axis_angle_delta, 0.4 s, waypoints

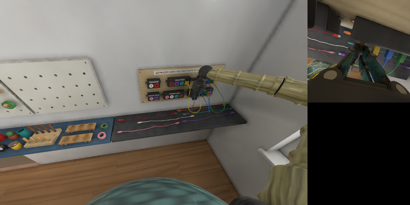R 754 -423 928, 18 0 -98, 3 -100 0, 12. Base. Camera 134 -11 1434, 76 -10 -65, -13 -99 0

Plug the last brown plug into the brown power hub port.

position: -0.1 -0.1 -0.1; rotation: -0.21 -0.82 -0.53 0.5; gripper: 3.0
base: 0.0 0.0 0.0
